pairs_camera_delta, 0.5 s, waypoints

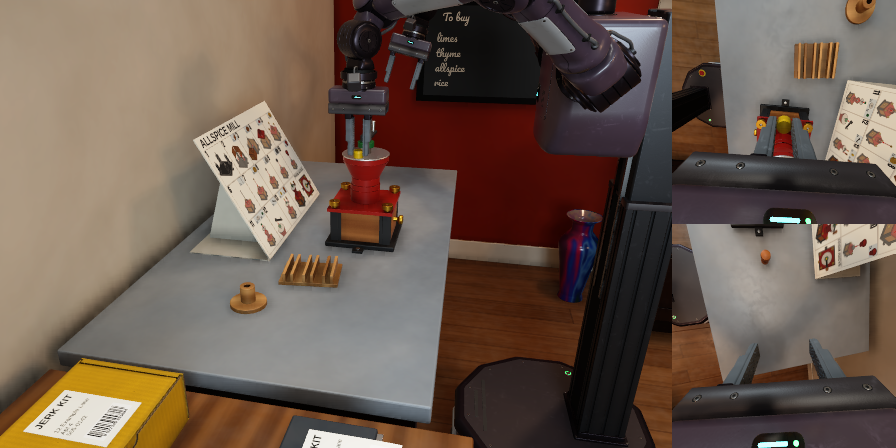R 180 -400 1544, -27 93 25, -94 -31 14, 64. L 45 -150 1097, 1 92 39, -97 -8 21, 19. Base. Camera 553, -1 -92 -40

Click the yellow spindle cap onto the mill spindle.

R: position x=+0 y=+0 z=+1 | L: position x=+17 y=-91 z=+84 rotation rx=+0.3 ry=+0.1 rz=-0.1 grip=-18 | base forward=+0 left=+0 turn_left=+0.0
